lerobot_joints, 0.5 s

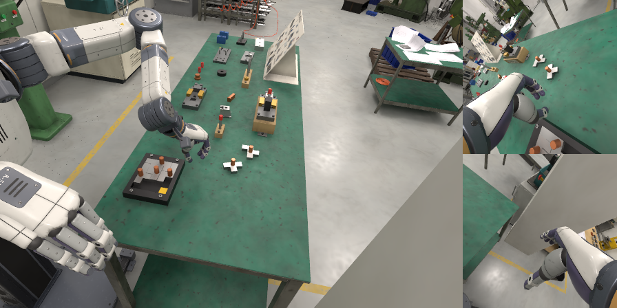R joints 107 51 -73 131 -99 99 -102, 432 -157 315, 0 0 -100, 100 0 0, 96, tips 15 -12 123, 21 106 124, 4 106 125, -13 107 122, -28 104 102. L joints 100 53 -115 122 54 -93 120, 496 282 84, -2 4 -100, -67 -74 -1, 25, tips 15 -27 124, 23 -67 125, 6 -67 125, -10 -40 66, -21 -39 59. Torso joints 668. Camera 659 -319 677, -6 73 -68, 98 17 9
{"right_j1.pos": 106.5, "right_j2.pos": 50.9, "right_j3.pos": -72.6, "right_j4.pos": 131.3, "right_j5.pos": -98.8, "right_j6.pos": 99.4, "right_j7.pos": -102.2, "right_grip.pos": 100, "right_thumb_x.pos": 14.9, "right_thumb_y.pos": -12.1, "right_thumb_z.pos": 123.1, "right_index_x.pos": 21.1, "right_index_y.pos": 105.7, "right_index_z.pos": 124.2, "right_middle_x.pos": 4.0, "right_middle_y.pos": 106.3, "right_middle_z.pos": 125.3, "right_ring_x.pos": -12.5, "right_ring_y.pos": 106.7, "right_ring_z.pos": 121.6, "right_little_x.pos": -28.1, "right_little_y.pos": 104.4, "right_little_z.pos": 102.2, "left_j1.pos": 99.7, "left_j2.pos": 52.6, "left_j3.pos": -114.9, "left_j4.pos": 121.9, "left_j5.pos": 53.5, "left_j6.pos": -92.6, "left_j7.pos": 120.1, "left_grip.pos": 26, "left_thumb_x.pos": 15.0, "left_thumb_y.pos": -27.0, "left_thumb_z.pos": 124.0, "left_index_x.pos": 23.4, "left_index_y.pos": -67.2, "left_index_z.pos": 125.2, "left_middle_x.pos": 6.1, "left_middle_y.pos": -67.2, "left_middle_z.pos": 124.8, "left_ring_x.pos": -10.0, "left_ring_y.pos": -40.2, "left_ring_z.pos": 65.8, "left_little_x.pos": -21.4, "left_little_y.pos": -38.8, "left_little_z.pos": 59.5, "t1.pos": 668.1}

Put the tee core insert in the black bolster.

{"right_j1.pos": 106.3, "right_j2.pos": 51.0, "right_j3.pos": -72.7, "right_j4.pos": 131.6, "right_j5.pos": -99.1, "right_j6.pos": 99.2, "right_j7.pos": -102.1, "right_grip.pos": 100, "right_thumb_x.pos": 14.9, "right_thumb_y.pos": -12.0, "right_thumb_z.pos": 123.1, "right_index_x.pos": 21.1, "right_index_y.pos": 105.6, "right_index_z.pos": 124.2, "right_middle_x.pos": 3.9, "right_middle_y.pos": 106.3, "right_middle_z.pos": 125.3, "right_ring_x.pos": -12.6, "right_ring_y.pos": 106.7, "right_ring_z.pos": 121.6, "right_little_x.pos": -28.2, "right_little_y.pos": 104.3, "right_little_z.pos": 102.2, "left_j1.pos": 95.4, "left_j2.pos": 45.5, "left_j3.pos": -111.0, "left_j4.pos": 93.2, "left_j5.pos": 60.1, "left_j6.pos": -91.0, "left_j7.pos": 120.0, "left_grip.pos": 26, "left_thumb_x.pos": 15.2, "left_thumb_y.pos": -26.7, "left_thumb_z.pos": 124.1, "left_index_x.pos": 23.4, "left_index_y.pos": -67.1, "left_index_z.pos": 125.2, "left_middle_x.pos": 6.0, "left_middle_y.pos": -67.9, "left_middle_z.pos": 124.8, "left_ring_x.pos": -10.0, "left_ring_y.pos": -40.2, "left_ring_z.pos": 65.9, "left_little_x.pos": -21.0, "left_little_y.pos": -38.6, "left_little_z.pos": 59.5, "t1.pos": 669.8}
